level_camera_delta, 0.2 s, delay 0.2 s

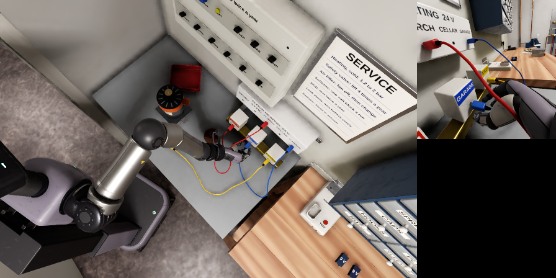R 157 1069 268, 61 53 59, 69 0 -72, 13, tips 12 21 104, 12 57 105, 6 36 62, -8 34 55. Base. Camera 1154, 1 96 27, 100 -1 0

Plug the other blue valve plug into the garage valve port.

R500503498500500500490t500507501i501493501m500500501r500500501 B500500500
